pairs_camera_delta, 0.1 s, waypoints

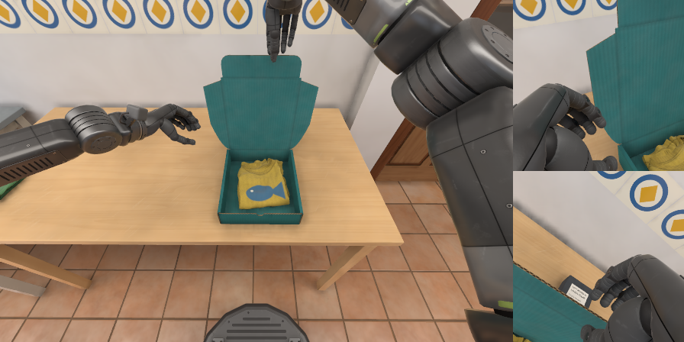R 41 -297 501, 0 66 75, 0 -75 66, 30, tips 15 24 124, 21 69 125, 4 69 125, -13 70 122, -28 71 109. L -177 -105 560, 58 37 73, -8 91 -40, 35, tips 15 -22 124, 21 -72 125, 4 -72 125, -13 -73 122, -27 -75 109. Base. Head 0 46. Camera 572, 0 -66 -75

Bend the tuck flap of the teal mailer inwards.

R: position x=+0 y=+9 z=+11 rotation rx=+0.0 ry=+0.1 rz=+0.0 grip=+1 thumb thumb_x=+0 thumb_y=-1 thumb_z=+0 index index_x=+0 index_y=+0 index_z=+0 middle middle_x=+0 middle_y=+0 middle_z=+0 ring ring_x=+0 ring_y=+0 ring_z=+0 little little_x=+0 little_y=+0 little_z=+0 | L: position x=+0 y=+0 z=+0 rotation rx=-0.1 ry=-0.8 rz=+0.2 grip=-1 thumb thumb_x=+0 thumb_y=-1 thumb_z=+0 index index_x=+0 index_y=+0 index_z=+0 middle middle_x=+0 middle_y=+1 middle_z=+0 ring ring_x=+0 ring_y=+0 ring_z=+0 little little_x=+0 little_y=+0 little_z=+0 | base forward=+0 left=-1 turn_left=+0.0 | head pan=+0.2 tilt=+0.1
